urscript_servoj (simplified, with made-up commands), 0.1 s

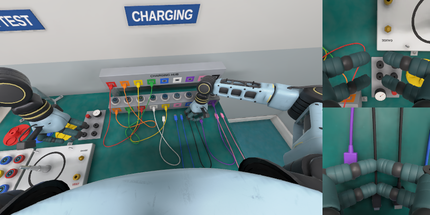R joints 76 57 -98 109 90 -80 -42, 374 -219 779, -25 6 -97, -4 100 7, 0, tips 19 -6 109, 19 6 109, -19 6 109, -19 -6 109. L joints 102 92 -95 140 104 -102 -40, 268 302 945, -20 0 -98, 0 100 0, 14, tips 19 15 109, 19 -15 109, -19 -15 109, -19 15 109. Torso joints 644. Base. Head -6 57. Camera 122 -6 1330, 53 -5 -84, -10 -100 0
right: servoj([1.3235, 0.9952, -1.7163, 1.8962, 1.5633, -1.3919, -0.7273])
right: rq_move(255)
right: set_thumb([0.019, -0.006, 0.109])
right: set_index([0.019, 0.006, 0.109])
right: set_middle([-0.019, 0.006, 0.109])
right: set_ring([-0.019, -0.006, 0.109])
left: servoj([1.7806, 1.6045, -1.6590, 2.4490, 1.8153, -1.7835, -0.6994])
left: rq_move(223)
left: set_thumb([0.019, 0.015, 0.109])
left: set_index([0.019, -0.015, 0.109])
left: set_middle([-0.019, -0.015, 0.109])
left: set_ring([-0.019, 0.015, 0.109])
set_torso([0.644])
set_base([0.000, 0.000, 0.0000])
set_head([-0.0987, 1.0015])

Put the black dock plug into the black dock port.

right: servoj([1.3398, 1.0034, -1.7077, 1.9162, 1.5716, -1.4182, -0.7135])
right: set_thumb([0.019, -0.003, 0.107])
right: set_index([0.019, 0.002, 0.107])
right: set_middle([-0.019, 0.001, 0.106])
right: set_ring([-0.019, -0.002, 0.106])
left: servoj([1.7808, 1.6054, -1.6588, 2.4498, 1.8153, -1.7836, -0.6995])
set_base([0.000, 0.000, 0.0001])
